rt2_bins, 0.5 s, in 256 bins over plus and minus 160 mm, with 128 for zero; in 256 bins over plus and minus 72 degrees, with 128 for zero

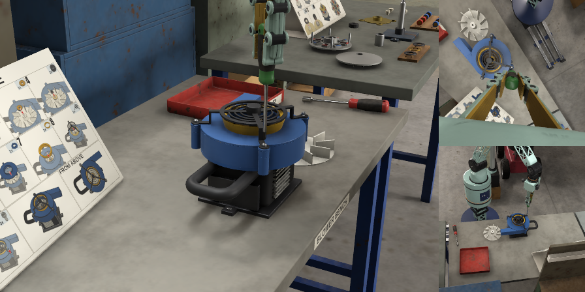R 710 66 324, 0 0 -100, -31 95 0, 30. Base. Camera 817 1106 603, -3 -92 -40, -100 3 0

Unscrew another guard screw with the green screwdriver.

0 128 128 119 128 127 136 255 128 128 128
